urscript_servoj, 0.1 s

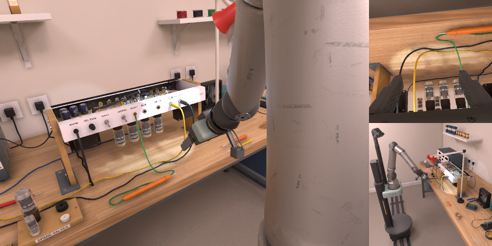R joints 28 9 -8 133 92 26 -118, 479 -199 965, 70 1 -71, 0 100 1, 78. Torso joints 465. Base. Camera 13 146 1291, 76 -50 -42, -57 -82 -6
servoj([0.4812, 0.1545, -0.1455, 2.3278, 1.6052, 0.4481, -2.0643])
rq_move(74)
set_torso([0.465])
set_base([0.000, 0.000, 0.0000])

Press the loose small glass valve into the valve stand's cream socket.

servoj([0.5575, 0.2783, -0.1865, 2.3338, 1.9193, 0.6473, -2.4601])
rq_move(88)
